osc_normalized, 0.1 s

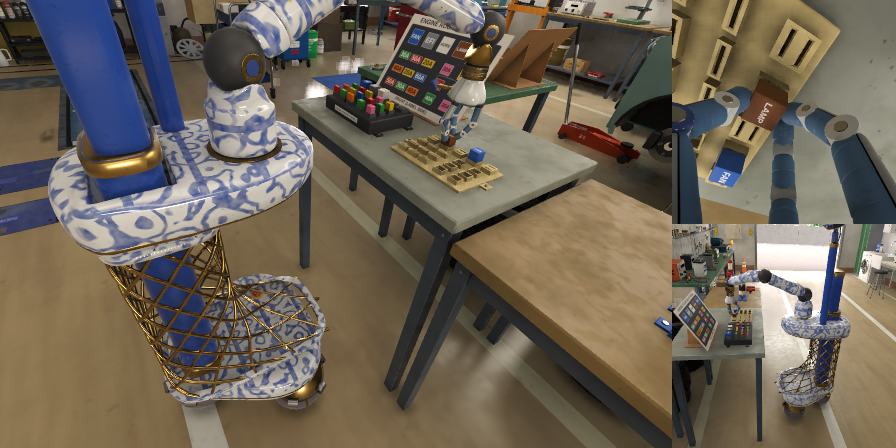R 618 -108 897, 0 0 -100, 100 1 0, 16, tips 0 -37 147, 6 2 147, -5 2 146. Base. Camera -129 -655 1254, 44 64 -63, 85 -52 7

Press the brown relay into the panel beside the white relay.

[0.000, 0.000, 0.000, 0.000, 0.000, 0.000, 0.57, 0.000, 0.000, 0.000, 0.002, 0.000, 0.006, -0.001, 0.000, 0.006, 0.000, 0.000, 0.000]
